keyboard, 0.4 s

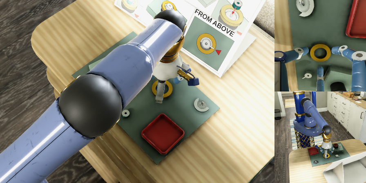R 67 899 526, 0 100 0, -95 0 -31, 64, tips 0 -40 143, 34 20 142, -35 20 143. Base. Camera 933, 0 87 49, 100 0 0

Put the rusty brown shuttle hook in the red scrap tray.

> a47 r19 w14 e3 x26 thumb 0 14 -10 index -12 -7 -10 middle 13 -7 -10
